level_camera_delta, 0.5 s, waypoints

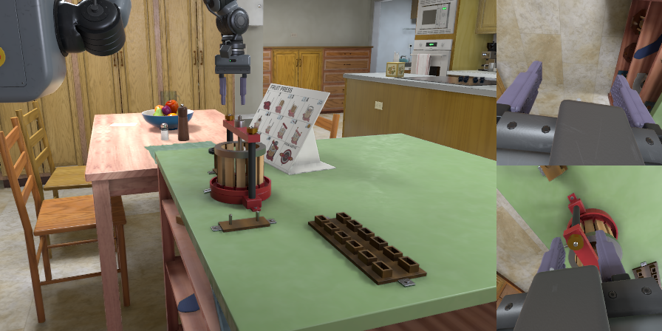R -42 144 1203, 0 100 -1, 100 0 1, 43. L -702 83 1336, 0 100 0, 99 0 16, 94. Base. Camera 380, 0 27 96, 100 0 0

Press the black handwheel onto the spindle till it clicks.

R471562659500433501500 L500500500 B500500500
